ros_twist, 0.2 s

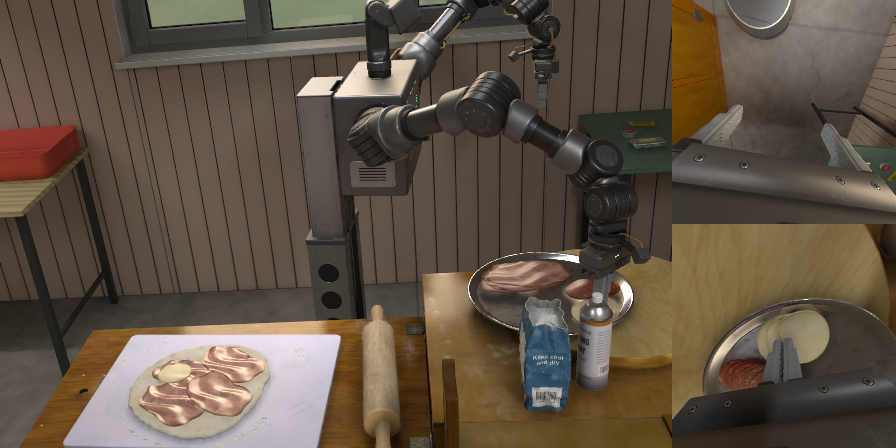R 561 -592 158, -4 -6 -100, -62 -78 7, 2. L 478 297 308, 0 0 -100, 0 100 0, 110. Base. Camera 378 -1934 978, -22 88 -43, 98 20 -9

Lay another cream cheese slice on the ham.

right_twist: {linear: {x: 0.002, y: -0.003, z: 0.059}, angular: {x: 0.00, y: 0.00, z: 0.00}}
right_gripper: {position: 0.000}
left_twist: {linear: {x: 0.000, y: 0.000, z: 0.000}, angular: {x: 0.00, y: 0.00, z: 0.00}}
left_gripper: {position: 0.110}
cmd_vel: {linear: {x: 0.000, y: 0.000}, angular: {z: 0.00}}
